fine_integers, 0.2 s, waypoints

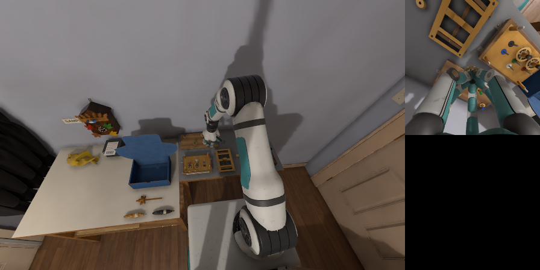R 591 60 1002, 0 0 -100, 31 95 0, 5, tips 0 -11 145, 11 -3 145, 7 8 145, -7 8 145, -11 -3 145. Base. Camera 18 179 1829, 62 -7 -78, -11 -99 0
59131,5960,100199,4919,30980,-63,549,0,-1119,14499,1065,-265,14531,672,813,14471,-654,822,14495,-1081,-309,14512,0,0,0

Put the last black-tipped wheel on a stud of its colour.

50907,9839,100479,4402,31108,52,0,0,15,13799,-835,135,13331,-528,-488,13371,411,-550,13364,719,91,13312,11,40,-3
